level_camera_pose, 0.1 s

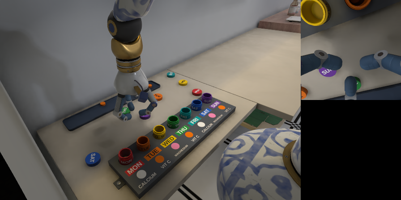R -65 335 426, -2 100 1, -99 -2 12, 28, tips 0 -22 132, 19 11 132, -19 11 132. Base. Camera 395, -3 56 83, 100 5 0
R484584357498600501401498512028t500500500i500500500m500500500 B500500500

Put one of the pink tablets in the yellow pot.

R480584369497600503404496528028
